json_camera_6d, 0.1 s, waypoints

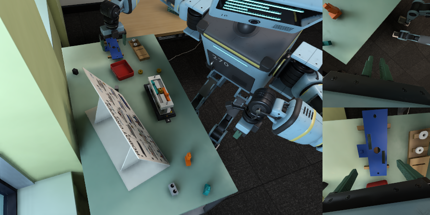R -258 -340 1214, -9 59 81, 87 -36 35, 110. L 305 102 879, -9 58 81, 64 -60 49, 19. Base. Camera 874, 9 -58 -81
{"right": {"position": [-0.258, -0.340, 1.214], "rotation": [-0.493, -0.728, 0.477, 0.866, -0.357, 0.351], "gripper": 0.110}, "left": {"position": [0.305, 0.102, 0.879], "rotation": [-0.766, -0.561, 0.314, 0.637, -0.596, 0.490], "gripper": 0.019}, "base": [0.000, 0.000, 0.000]}

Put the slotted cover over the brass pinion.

{"right": {"position": [-0.281, -0.357, 1.231], "rotation": [-0.368, -0.770, 0.521, 0.926, -0.251, 0.283], "gripper": 0.110}, "left": {"position": [0.306, 0.103, 0.880], "rotation": [-0.761, -0.566, 0.316, 0.643, -0.596, 0.481], "gripper": 0.019}, "base": [0.000, 0.000, 0.000]}
